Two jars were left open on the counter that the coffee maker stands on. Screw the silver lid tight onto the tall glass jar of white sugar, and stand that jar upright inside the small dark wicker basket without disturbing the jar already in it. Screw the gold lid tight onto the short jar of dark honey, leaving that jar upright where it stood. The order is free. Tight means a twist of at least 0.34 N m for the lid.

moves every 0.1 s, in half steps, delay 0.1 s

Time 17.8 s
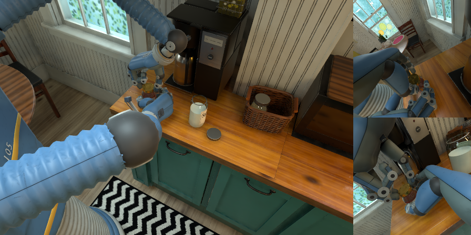C549 R475698451460545580589500545061t526529698i542615700m511617699r481569590e483593309 L474681452500600500592500460052t527465698i542388699m511388699r482432594e420566467

L504508497500518500500
L503508499500546500500
L503508499500580500500
L503508499500604500500t499495499m500501501
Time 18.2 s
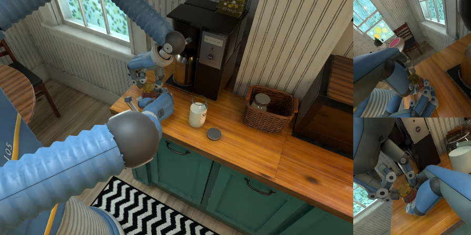C549 R475698451460545580589500545061t526529698i542615700m511617699r481569590e483593309 L474681452500600500585500448052t528465698i542388699m511388699r482432594e420565467

L503508499500618500500e445470535
L501506498502622501500e432472544
L501504498502622501500
L501504498502622501500
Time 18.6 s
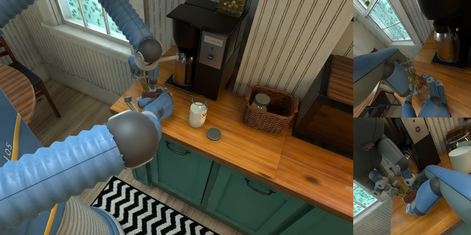C549 R475698451460545580589500545061t527529698i542615700m511617699r481569590e483594309 L474682452500600499532499405052t527465698i542388699m511387700r482432594e414560470

L504504497500622500500
L502504496500622500500e357502584
L502504496500620500500
L501504498501618498500
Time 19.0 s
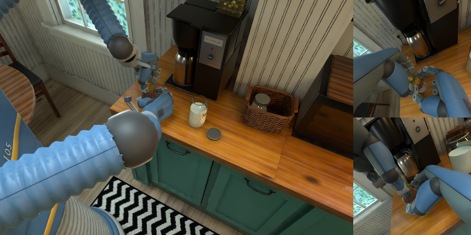C549 R475698451460545580589500545061t527529698i542615700m511617699r481569590e483594309 L474682452499600500460499408052t527466698i542388699m511388700r482432594e398556480

L501504498499612497500e323540576
L502504496499604497500
Rt501531494 L504504497499594497500
L504504497497580496500e380534535
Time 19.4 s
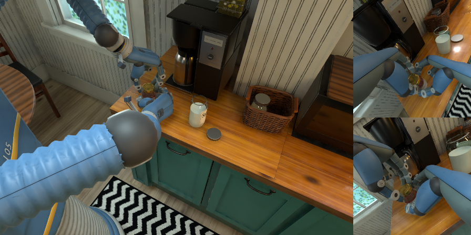C549 R475698451460545580589500545061t527529698i542615700m511617699r481569590e483594309 L474682452498600500412498453052t527465698i542388699m511388700r482432594e374559490

L504504497497562496500t499497500i500501500m500501500
L505502498498540495500t500499500i500501500m500501500
L505500498500520496500t500501500i500499500m500499500
Lt500503500i500497500m500497500
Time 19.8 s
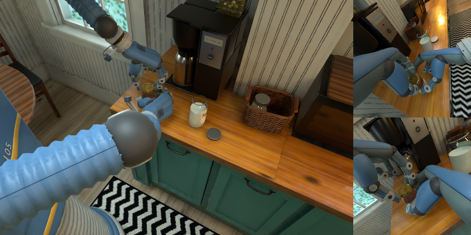C549 R475698451460545580589500545061t526529698i542615700m511617699r481569590e483594309 L474682452499600500401499487053t527466698i542388699m511387700r482432594e363560493

Lt500504500i500495500m500495500
L505502498500500500500
Lm500497500r500500501
Lt500500499i500499500m500498500r500502506
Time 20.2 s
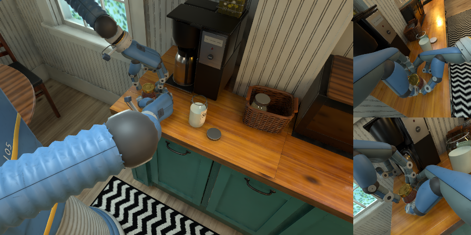C549 R475698451460545580589500545061t526529698i542615700m511617699r481569590e483594309 L474682452500600500401500488061t527470698i542383699m511383700r482432594e361561494

L503502499500498500500t500499500i500499500r500502508
L503504499500482500500m500499499r500501508
L501506498500460500500r500501506
L502506496500436500500t499500500r500501504
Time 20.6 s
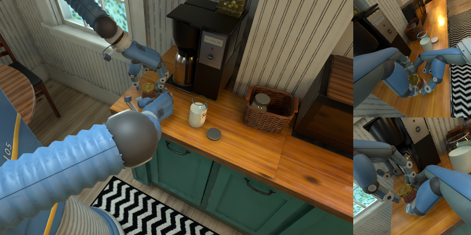C549 R475698451460545580589500545061t526529698i542615700m511617699r481569590e483594309 L474682452500600500402500483062t527469698i542382699m511381700r482434603e361561494

L502506496502422501500r500501503
L505506498502410501500e584494479
L505508498501400503500
L505508498501390503500
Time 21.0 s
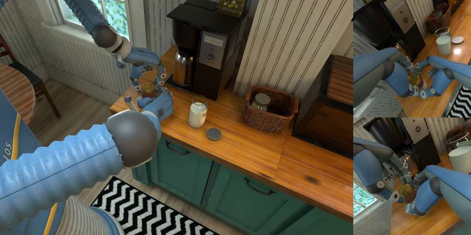C549 R475698451460545580589500545061t526529698i542615700m511617699r481569590e483594309 L474682452501600499421500439062t526469698i542382699m511381699r482436606e373560491

L504506497503384504500e636488440
L502504496503380504500
L502504496502378505500
L502504496502378505500
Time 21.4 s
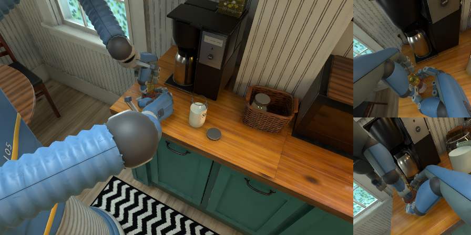C549 R475698451460545580589500545061t526529698i542615700m511617699r481569590e483594309 L474683453502600499480499402062t526469698i542382699m511381699r482436606e397558481

L502504496502378505500
L503502495502378505500e566538465
L503502495500378504500
L503504495501382503500t500495500i500504500m500505500
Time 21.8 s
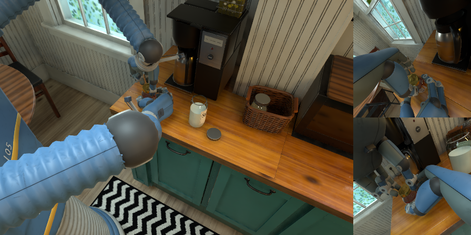C549 R475698451460545580589500545061t526529698i542615700m511617699r481569590e483593309 L474683453501600500552500414062t526469698i542382699m511381699r482436606e414561470

L502504496499400502500
L502504496499426502500t500495500i500504500
L501502498t500501500i500504500m500505500
L500504500500494500500i500504500
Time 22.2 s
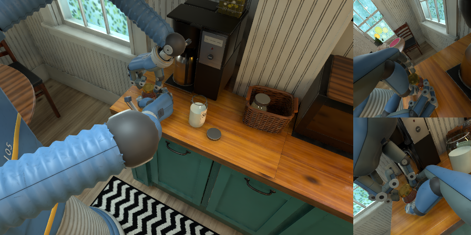C549 R475698451460545580589500545061t526528698i542615700m511617699r481569590e483593309 L474683452499600500590501456054t526466698i542386699m511386699r482436606e421567467

L500506500500526500500i500504500m500505500
L502506501500550500500t501494499i500501500m500501500
L504504500500578500500t501485498i499503499m500503499r500499496
L506504501500598500500t502478496i499507499m499506498r500500495
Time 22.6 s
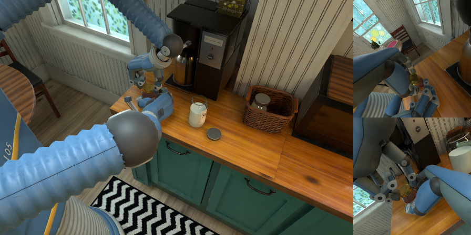C549 R475698451460545580589500545061t526529698i542615700m511617699r481569590e483593309 L473683452500600500582500443053t526467698i542389700m511389699r482436606e420567467

L504504500500612500500t502477495i499509498m499508497r500500495e441470538
L504504500500616500500t502477496i499510498m500510497r500500495
L504502500500616500500r500500495
L504502500500614500500r500499495
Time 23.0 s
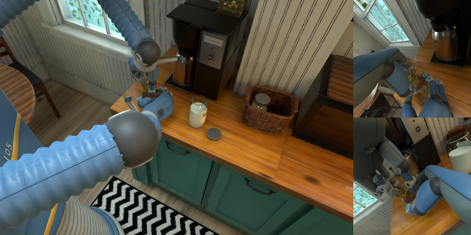C549 R475698451460545580589500545061t526529698i542615700m511617699r481569590e483594309 L474683453500600499528499404050t526465698i542389699m511389699r482435599e413561471

L505502498500614500500r500499496e383492570
L505504498501614498500r500499496
L505504498501616498500r500499496
L505502498499614497500
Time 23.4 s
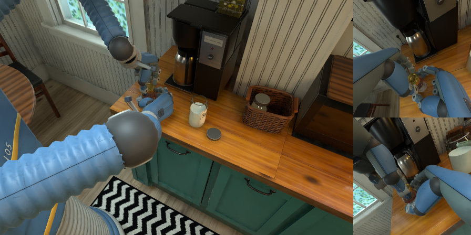C549 R475698451460545580589500545061t526529698i542615700m511617699r481569590e483594309 L474683453499600500460499408050t526465698i542389699m511389699r482434594e398558480

L506502496499610497500t501477495r500498497e328536574
L506502496499604497500
L506502496497590496500
L506502496497574496500
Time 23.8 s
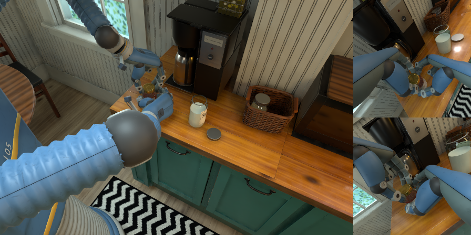C549 R476698451461545580590500544061t527528698i542615700m511617699r481569590e483593309 L474683452498600501412498452050t530465698i542389699m511390699r482432590e375560491

R501504498 L506502496497550496500t495478495r499499500e416532526
hold
Rt499532493m500486496
Lt491478495i499511498
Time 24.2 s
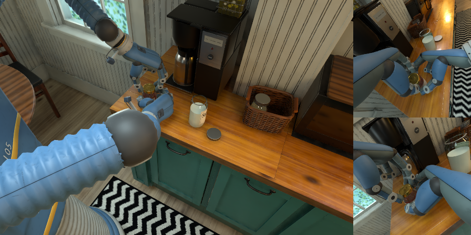C549 R476698451462545581590500543061t528528698i541615699m511616699r481569590e483593309 L475683452499600501403499478050t532465698i541388700m510390699r481431590e365562494

hold
hold
Rt499520497i499491498m500492498 Lt494487498i500507499m500505499
Rt500503500i500498500m500498500 Lt500498500i500501500m500501500
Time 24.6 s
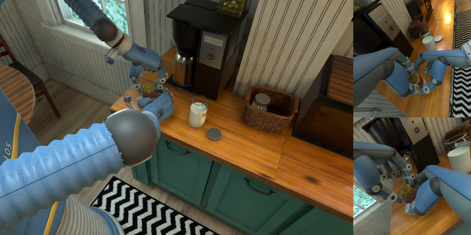C549 R476698451462545580590500543061t528528698i541615699m511616699r481569590e483593309 L474683452499600500403499477050t531465698i541388700m510390699r481431590e364563494

Rt500499500i500501500m500501500 Lt501501500i500499500m500499500
Rt500498500i500502500m500502500 Lt501502500i500497500m500498500
Rt500497500i500503500m500503500 Lt500502500i500495500m500496500
Rt500495500i500507500m500506500r500499502 Lt499503500i500494500m500493500r500501502
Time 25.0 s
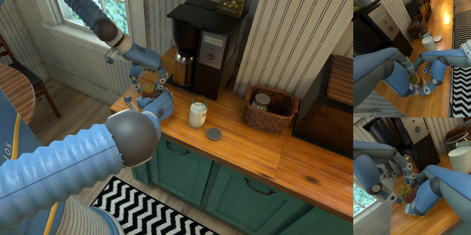C549 R475698451460546580590500544066t527526698i542618700m511619699r481569590e483593309 L475683452499600500402499479056t532469699i542386700m510388699r481431590e363563494

Ri500510500m500508500r500498508 Lt497503499r500502508
Rt499498499i500508500r500497512 L503504499t495502499m501496500r501502508
Ri500503500r500497510 Lt496500500i500499500r501501509
Rt499501500r500499508 Lt498498500r501502508
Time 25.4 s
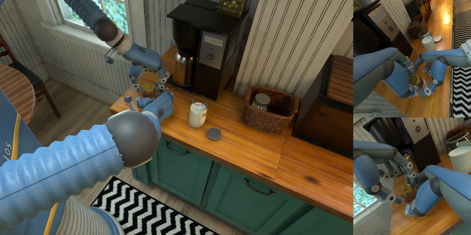C549 R475698451460545580589500545079t527522698i542627700m511627699r482566600e483594309 L475683452500600500402500479064t528472698i542381700m511381699r481433598e363563494

R505500494t500494500i500506500m500506500 L503498499t499505500i500493500m500493500r500502507
R510496485t500492500i500509500m500509500r500500503 L503486499
R519488465r500500502e505480489 L511468492
R532480435e519470465 L535452475501498498500r500500501
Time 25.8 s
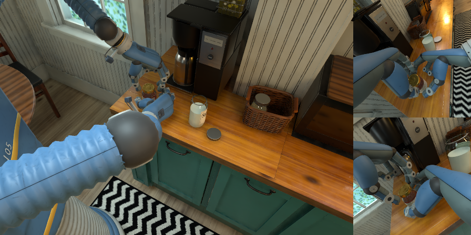C549 R476698450460545580589500545092t527516698i542634700m511634699r482565606e484593308 L475682452500600500402500479074t526475698i542375700m511375700r482435606e363563494

R538476405496500500500e525450448 L560442456500494496500
R541476384488502497500e518418449 L582440442503486490500
R535482374479502497500e502392463 L589448437502478487500
R527486373472504493500e484374483 L589454437503472481500
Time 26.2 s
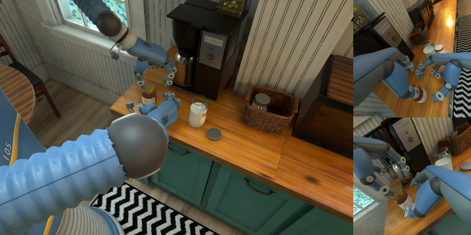C549 R482693433463549579590500543095t527514698i542636700m511636699r481565607e488585299 L484672445503600500404503474076t526476698i542374700m511374700r482435606e370556491

R521488375466504492500e459354507 L590456439500470478500
R519490374462504491500e436348531 L590458439498468477500
R522492373464506491500e425356539 L591458442497464479500
R527492373469506491500e424376536 L592460443495462482500
